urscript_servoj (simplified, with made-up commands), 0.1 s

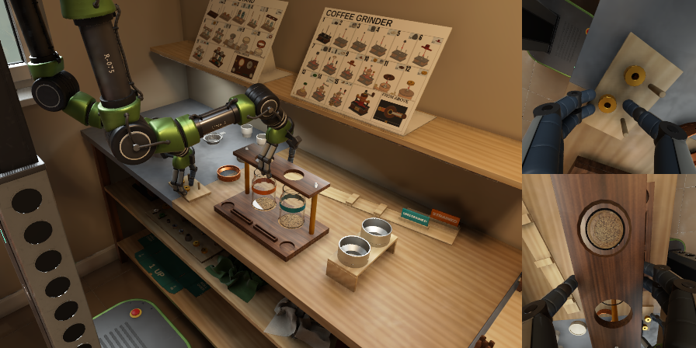R joints 14 -2 103 10 -62 164, 510 -314 1012, 0 0 -100, -100 1 0, 83, tips 0 -50 145, 12 51 146, -12 51 146. L joints -47 -3 75 -42 -64 -94, 375 1 848, 0 0 -100, 93 38 0, 38, tips 0 28 145, 12 -27 147, -12 -27 147. Torso joints 844. Base. Camera -247 -1043 1623, 58 62 -52, 73 -68 0
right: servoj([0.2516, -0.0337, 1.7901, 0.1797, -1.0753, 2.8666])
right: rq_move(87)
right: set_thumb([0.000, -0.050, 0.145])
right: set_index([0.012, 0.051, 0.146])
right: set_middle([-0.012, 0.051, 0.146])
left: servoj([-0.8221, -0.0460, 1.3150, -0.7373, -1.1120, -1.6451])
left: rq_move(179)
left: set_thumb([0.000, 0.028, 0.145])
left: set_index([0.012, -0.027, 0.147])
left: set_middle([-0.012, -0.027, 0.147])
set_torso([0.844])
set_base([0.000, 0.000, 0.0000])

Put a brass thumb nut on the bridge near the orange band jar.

right: servoj([0.2510, -0.0365, 1.7675, 0.1811, -1.0494, 2.8626])
right: rq_move(117)
right: set_thumb([0.000, -0.014, 0.138])
right: set_index([0.012, 0.020, 0.143])
right: set_middle([-0.012, 0.022, 0.143])
left: set_thumb([0.000, 0.028, 0.146])
set_base([0.000, 0.000, 0.0003])
